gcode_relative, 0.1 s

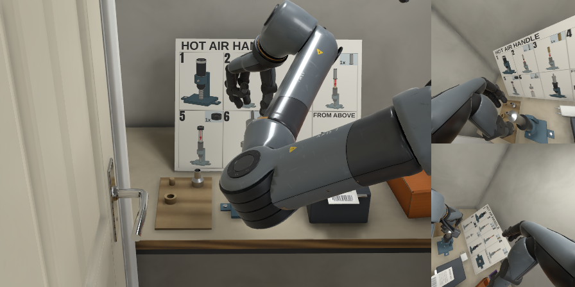R 504 -38 475, 0 0 -100, 100 0 0, 96, tips 17 -13 122, 29 106 123, 6 107 125, -18 107 121. L 604 164 250, -2 -1 -100, -99 -14 2, 40, tips 16 -18 124, 26 -75 125, 6 -75 124, -13 -40 67. Camera -388 891 909, 72 -46 -52, -55 -84 -1

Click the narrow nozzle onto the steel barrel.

T2 G91 G1 X0.2 Y-0.1 Z17.0 A0.0 B0.0 C0.0 S40.6
